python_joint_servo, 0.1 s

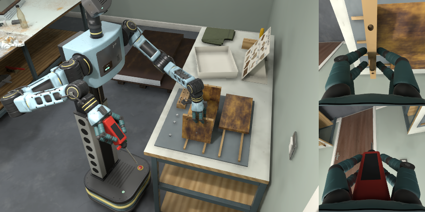R joints 97 106 -74 126 80 -66 -62, 463 -441 510, 74 -7 -67, 9 100 0, 35, tips 18 -27 129, 19 24 130, -19 25 130, -19 -25 130. L joints 50 6 -42 62 27 -90 -50, 600 98 197, 19 3 -98, -14 99 0, 21, tips 19 19 131, 19 -18 131, -19 -18 131, -19 18 131. Torso joints 865. Base. Camera 961 -994 1277, -37 66 -65, 88 47 -3
right.servo_j([1.688, 1.844, -1.296, 2.204, 1.398, -1.155, -1.076])
right.gripper.move(0.035)
right.move_thumb(0.018, -0.027, 0.129)
right.move_index(0.019, 0.024, 0.130)
right.move_middle(-0.019, 0.025, 0.130)
right.move_ring(-0.019, -0.025, 0.130)
left.servo_j([0.866, 0.103, -0.736, 1.076, 0.477, -1.578, -0.865])
left.gripper.move(0.021)
left.move_thumb(0.019, 0.019, 0.131)
left.move_index(0.019, -0.018, 0.131)
left.move_middle(-0.019, -0.018, 0.131)
left.move_ring(-0.019, 0.018, 0.131)
torso.move(0.865)
base.move(0.000, 0.000, 0.000)

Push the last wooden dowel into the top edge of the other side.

right.servo_j([1.690, 1.845, -1.293, 2.206, 1.401, -1.158, -1.076])
right.gripper.move(0.020)
right.move_thumb(0.018, 0.004, 0.116)
right.move_index(0.023, -0.021, 0.099)
right.move_middle(-0.014, -0.019, 0.103)
right.move_ring(-0.015, 0.020, 0.101)
left.servo_j([0.882, 0.046, -0.734, 0.878, 0.503, -1.504, -0.923])
